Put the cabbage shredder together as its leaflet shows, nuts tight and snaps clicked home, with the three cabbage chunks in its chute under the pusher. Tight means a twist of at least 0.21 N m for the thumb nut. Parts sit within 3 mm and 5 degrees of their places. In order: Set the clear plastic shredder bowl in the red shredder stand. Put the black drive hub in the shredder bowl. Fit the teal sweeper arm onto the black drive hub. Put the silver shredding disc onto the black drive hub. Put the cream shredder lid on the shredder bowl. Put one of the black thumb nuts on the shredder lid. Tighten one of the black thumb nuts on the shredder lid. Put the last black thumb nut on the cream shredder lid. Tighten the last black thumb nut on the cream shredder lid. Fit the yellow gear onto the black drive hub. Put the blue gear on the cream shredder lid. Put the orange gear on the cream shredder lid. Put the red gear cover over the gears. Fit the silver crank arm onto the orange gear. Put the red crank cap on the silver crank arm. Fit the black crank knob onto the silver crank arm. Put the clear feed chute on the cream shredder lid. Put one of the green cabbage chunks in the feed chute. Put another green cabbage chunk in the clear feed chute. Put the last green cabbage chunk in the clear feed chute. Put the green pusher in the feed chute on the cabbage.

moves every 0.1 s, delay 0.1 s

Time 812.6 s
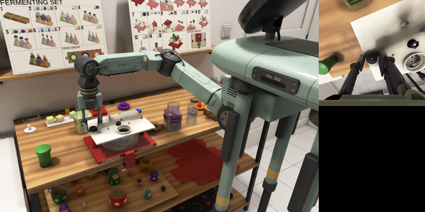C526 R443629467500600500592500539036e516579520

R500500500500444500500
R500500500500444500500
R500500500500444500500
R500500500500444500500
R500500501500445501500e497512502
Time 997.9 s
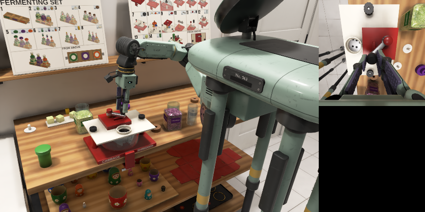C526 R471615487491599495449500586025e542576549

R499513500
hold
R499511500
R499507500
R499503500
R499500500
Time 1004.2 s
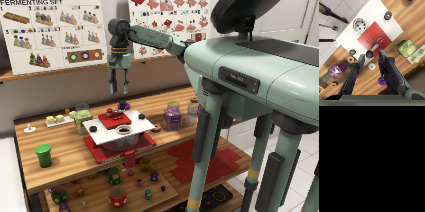C526 R463600497498600491402500522036e538571543

B499536501
B499539501
B499541500
B499541500
B498540500
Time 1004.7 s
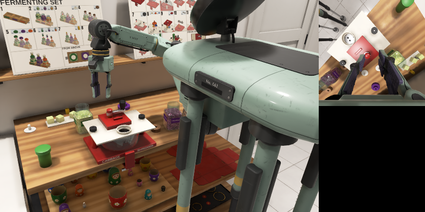C526 R448600487498600491402500522036e525571535

B498537501
B499532500
B499526500
B500519500
B500512501
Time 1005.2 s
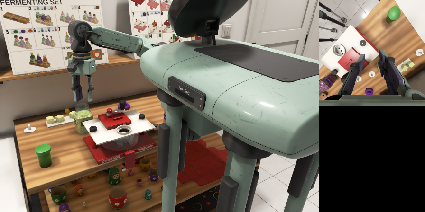C526 R433600477498600491402500522036e510571524

hold
hold
hold
hold
hold
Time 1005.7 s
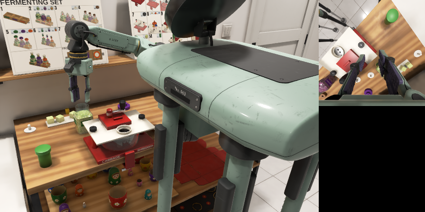C526 R432600476498600491402500522036e507571523

R516502508500502500536
R534503517500505500500
R545504523500506500500
R549504525500507500500
R549505525500507500500
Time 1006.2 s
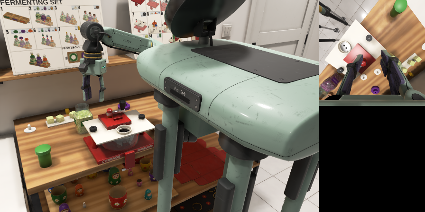C526 R448602484497600491404500529057e525575527

R549505525500507500500e561507500
R550505526500506499500e565502493
R549505525500506499500e562506490
R550506525500507499500e564505483
R549506526500507499500e565500475
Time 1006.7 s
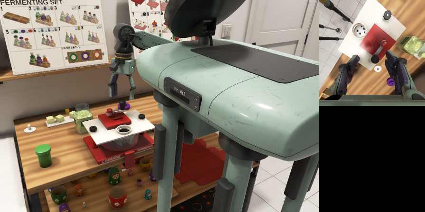C526 R471604495495600491408499539072e551579525

R550506526500506499500e564498468
R549507525500506500500e560499463
R548509525500507500500e556499459
R548509525500507499500e549501459
R549509525500506499500e542503459
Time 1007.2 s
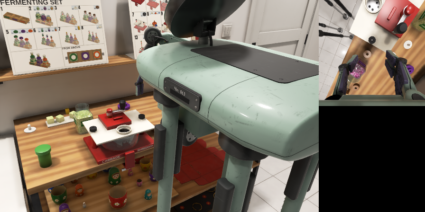C526 R497608507494599492414499550072e583580507

R549510526500506499500e538503458
R549510526500507499500e533498455
R549511525500507499500e527500459
R549512525501507499500e523498459
R547512524501506500500e519503466
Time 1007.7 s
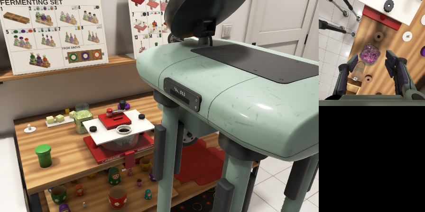C526 R525614521493599492421499561072e603581481

R547515523500506500500e515502468
R546519522500506499500e512501471
R541520519500506499500e509504479
R533517514501505499500
R520512509
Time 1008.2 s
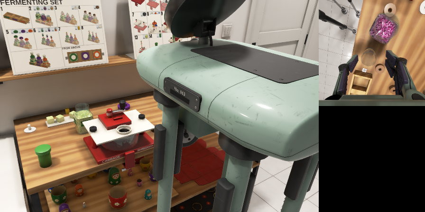C526 R546622530492599492427500568072e608582469

hold
hold
R499499500
hold
hold
R499507500
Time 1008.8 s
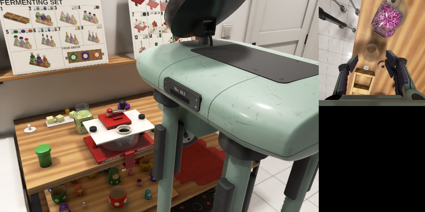C526 R550624531493600493428500569072e610585467

R499514499
R499519499
R500518498499500500500
R499517499
R499514499
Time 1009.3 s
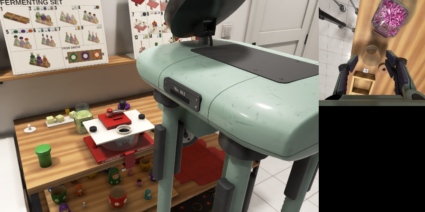C526 R549632531493599493428500569072e611589467

R499509499
hold
R500500500
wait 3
R500500500500500500460
R500500500500500500460
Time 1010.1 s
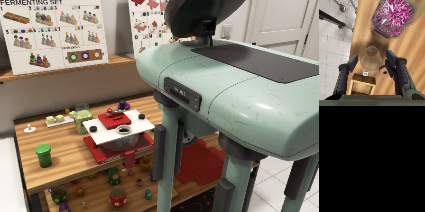C526 R549635530493599493428500569072e611590467

R500500500500500500460
R500500500500500500460
R500500500500500500460
R500500500500500500460
R500500500500500500490
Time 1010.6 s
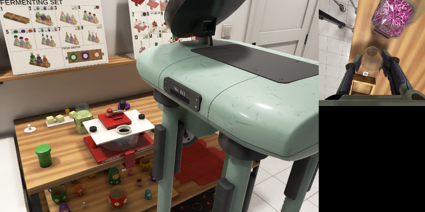C526 R549635530493599492428500569050e611590467

R500500500500500500490
R500500500500500500490
hold
hold
hold
R500489500
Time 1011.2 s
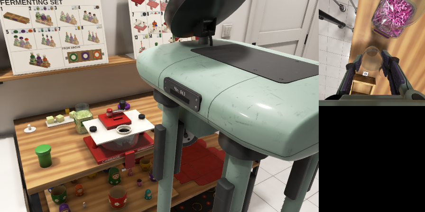C526 R549635530493599492428500569050e611590467

R500479500
R500474500
R500477500
R500485500
hold
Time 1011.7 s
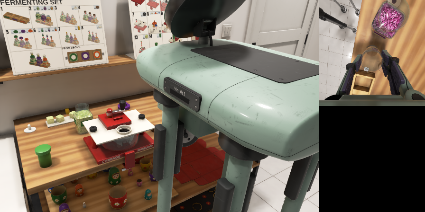C526 R549624530493599493428500569050e610585468

hold
hold
hold
R496482501503497502500e499493497
R492463502506494504500e497488497
R488451501507493505500e495486500
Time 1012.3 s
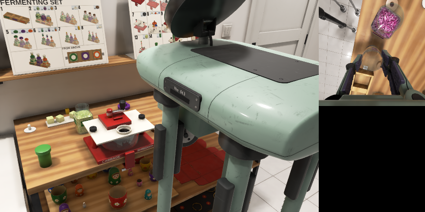C526 R548620531492600495426497567050e609584467

R486449500507492505500e494486502
R480449496507490505500e493485504
R474454490507489505500e492485505
R466466480505489504500e493487506
R461480471503489502500e493488506
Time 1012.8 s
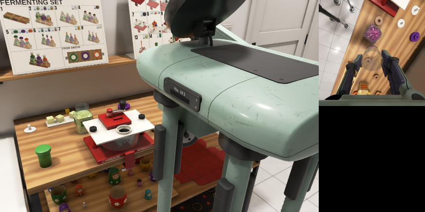C526 R538595528483598506417483553050e606577468

R458493464501488500500e493492509
R458500461500488500500e492496515
R460503461499489499500e490499522
R461504460498490498500e485498530
R460505459497490497500e479498538
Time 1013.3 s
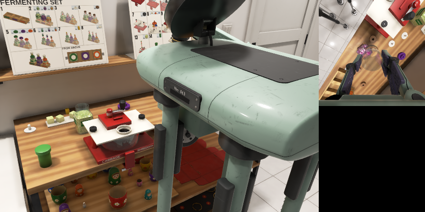C526 R517592510483598505408483535050e602572474

R460505460497490497500e473496542
R460505460497489496500e464497550
R460504460497489496500e457494549
R460504460497489496500e449491546
R460505460496489495500e448483535
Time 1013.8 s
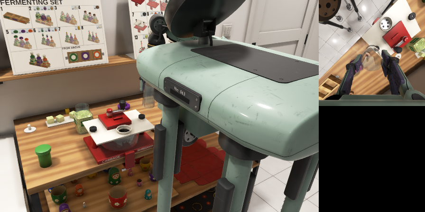C526 R496594490490599498402491518050e587570497

R459508461496490495500e443482530
R460510463496490496500e435491533
R464513469496491497500e434504535
R471513476497492497500e440511531
R483509486e463510518
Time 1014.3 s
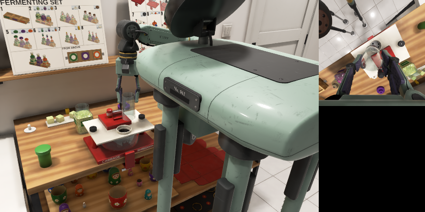C526 R476599473500600491400500501050e557564515

R493504494
hold
hold
R500508501
R500516501
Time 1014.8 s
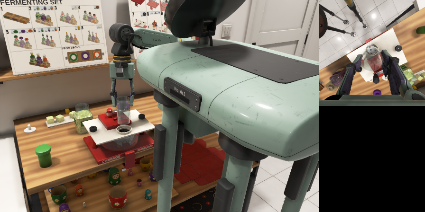C526 R473601471500600490400500498050e548566520

R501519500
R500516500
R500512500
R500510500
R500509500
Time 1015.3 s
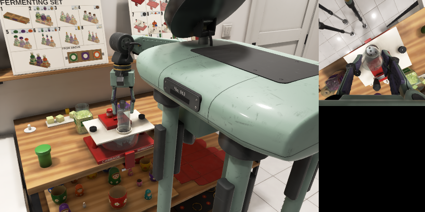C526 R473609471500600490400500498050e548570521

R500508500
hold
hold
R500501500500499500511
hold
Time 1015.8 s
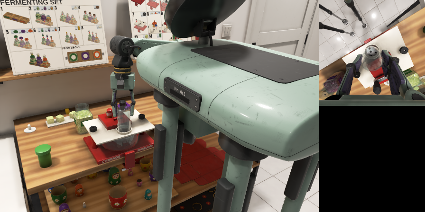C526 R473611471500600490400500498050e548571522

R500501500500500500500
hold
hold
R500500500
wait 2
R500488501
R500477502e501491495
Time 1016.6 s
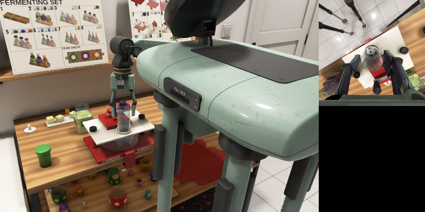C526 R473611471500600490400500498061e548571522

R499471503e500488494
R497473505
R489481513502501501500
R480492521503503502500
R470502530505504503500
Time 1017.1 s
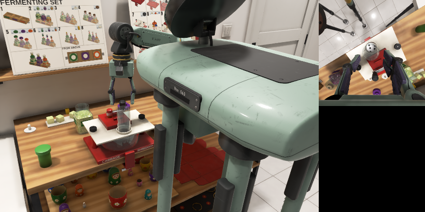C526 R470599475499600492400499499061e546566520

R463509535506505504500
R459513539507505504500e476509509
R459515539508506504500e474512510
R459516538508506503500
R460514537508506503500
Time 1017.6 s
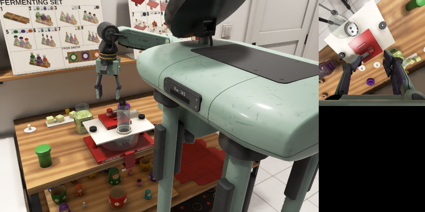C526 R452604494494600502400494508061e535569524

R458513538509505503500
R458513538509505503500
R458514538509506503500e468512505
R458515538509507503500e466516506
R459518535509507503500
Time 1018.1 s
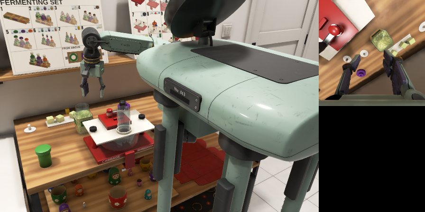C526 R433610512492598516402490516061e523571525

R458520534508507503500
R459526529507508503500
R461533524505510503500
R467538515502512502500
R470540509499513501500
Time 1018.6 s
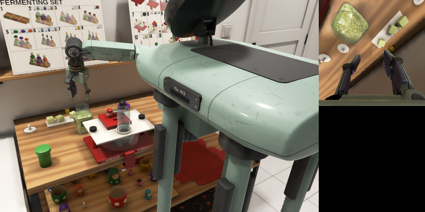C526 R413622528493596528405485528061e506576525

R474537505498513500500
R479530503497511500500
R487517501498506501500
R495507500499503501500
hold
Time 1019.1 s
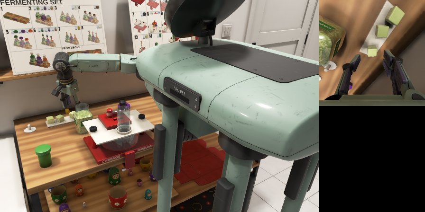C526 R401638531498597525413487547061e492585524

hold
R500507501500500500484
R499514502
R499518502
R499515501
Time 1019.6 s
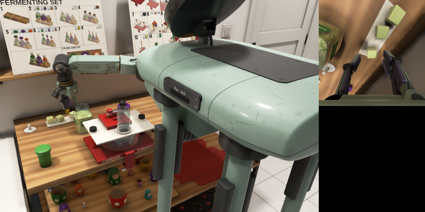C526 R401641532498597525413486547057e492586524

R500508501
hold
hold
hold
R500500500500501500460
R500500500500501500460
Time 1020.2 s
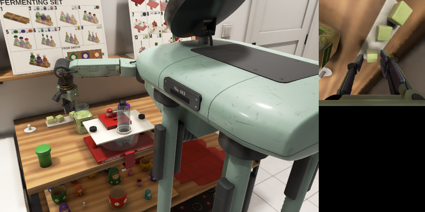C526 R401645532498597525413486547045e492588525

R500500500500500500460
R500500500500499500460
hold
hold
hold
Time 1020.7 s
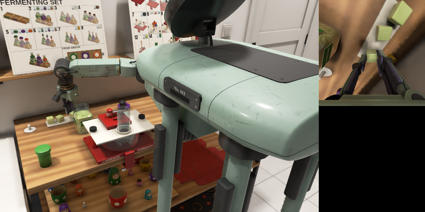C526 R401645532498597525413486547028e492588525

hold
hold
hold
R501488498
R504476495500498500500
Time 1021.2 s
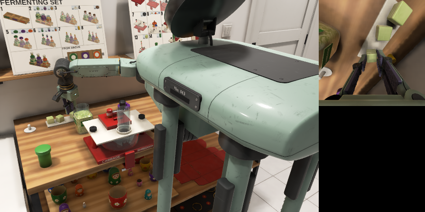C526 R401645532498597525413486547027e492588525

R513471491501492500500
R521474490502486500500
R524470494501482499500
R522464498499481498500
R522461498498480497500
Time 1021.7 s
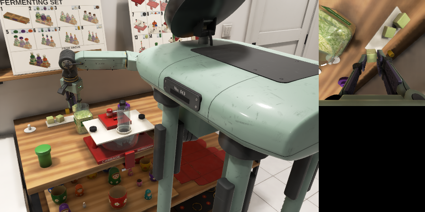C526 R408632529494596526406485532027e501580525

R523463495498480497500
R524467491499480497500
R526470486498480497500e523495502
R528475481498480498500
R528479479498480498500
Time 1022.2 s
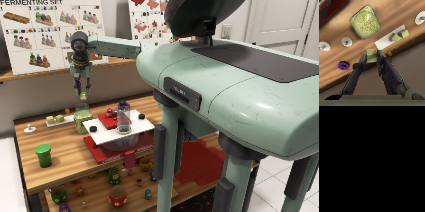C526 R422613523489597520401490494027e516575526

R529482476498480498500
R530484473498480498500
R530486472498480498500
R530487472497480498500
R529488471497480499500
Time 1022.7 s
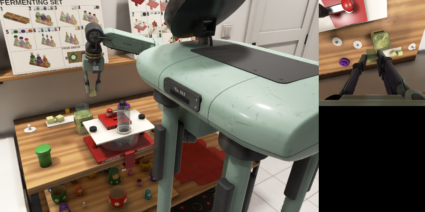C526 R435604511485598514408491462027e526574527

R530488470498480499500
R530488471498480500500
R530489471498480500500e518502500
R530490471498479500500e522496497
R529490470499480500500e518498498
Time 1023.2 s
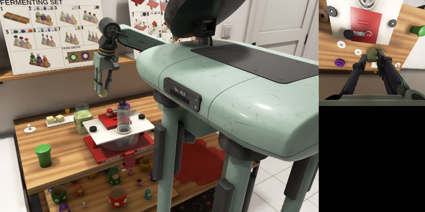C526 R450598496481598505427490433027e535577527

R529490470499480501500e512506501
R530492471498480502500e516505499
R530496472498479502500e520504498
R529501472499480502500e515508500
R528506472499481502500e513511501
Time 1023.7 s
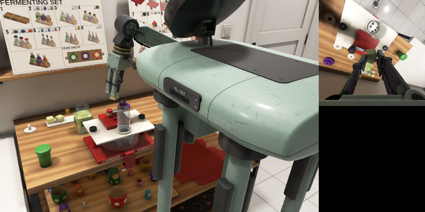C526 R465594481478597497455487411027e545578526

R526509474499483502500e518507498
R517506484499489501500e515502497
R507502493e507500498
hold
hold
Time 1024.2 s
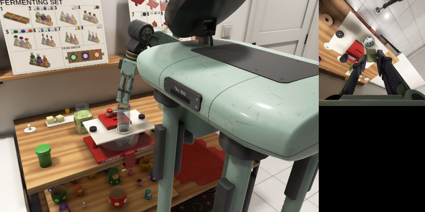C526 R475597471476597492478486404027e552580525

R498503499500499500500
R497507498500498500500
R497509499500498500500
R499509499
R500509500
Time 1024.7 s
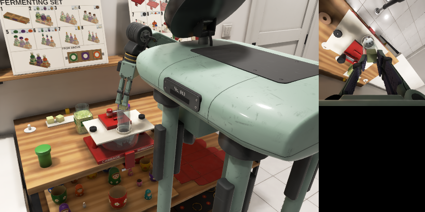C526 R474599470477597491479486403027e550581526

R500509500
hold
hold
hold
R500500500500500500512
